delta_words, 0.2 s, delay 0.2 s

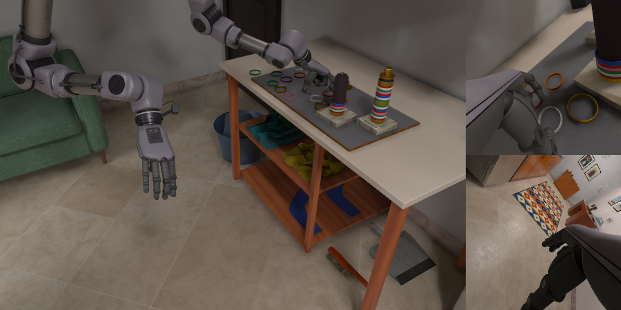R -202 598 714, -19 97 -15, 49 -3 -87, 96, tips 15 -12 123, 26 105 124, 5 106 125, -16 106 122, -40 102 103. L 290 662 1266, 2 100 -7, -96 0 -27, 32, tips 15 -14 111, 24 -79 111, 5 -44 74, -11 -40 66, -27 -38 59. Base. Camera 1363, -2 59 80, 100 4 0

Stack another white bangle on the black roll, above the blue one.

R right 0t500500500i500500500m500500500r500500500l500500500 L left 2 down 8 away 6 tipaway 4 tipleft 1 open 1t500500500i500500500r500500500l500500500 B500500500
